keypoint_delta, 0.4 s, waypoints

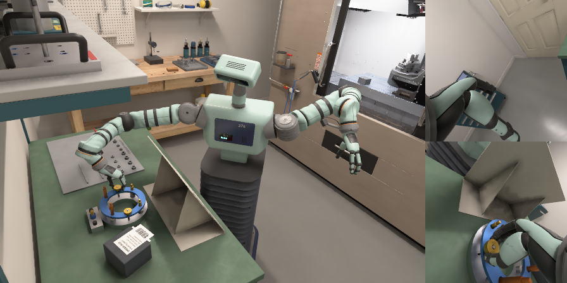R -366 803 966, 0 100 0, 98 0 -19, 22, tips 12 22 104, 20 57 105, 6 57 105. L 514 578 876, 0 100 0, -19 0 98, 81, tips 13 10 103, 18 -89 104, 3 -90 105. Base. Camera 882, 2 50 87, 100 -5 0

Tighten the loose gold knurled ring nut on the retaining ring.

R500500501527499515476500486t502520494i498489497m500492497 L500500501 B500500500
